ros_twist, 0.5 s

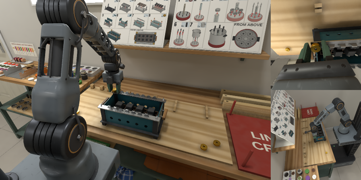R 484 71 147, 1 0 -100, 13 -99 0, 34. Base. Camera -120 -298 560, 79 32 -52, 36 -93 -3

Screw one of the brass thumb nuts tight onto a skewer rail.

twist: {linear: {x: 0.000, y: 0.000, z: 0.000}, angular: {x: -0.02, y: 0.00, z: 2.06}}
gripper: {position: 0.034}
cmd_vel: {linear: {x: 0.000, y: 0.000}, angular: {z: 0.000}}
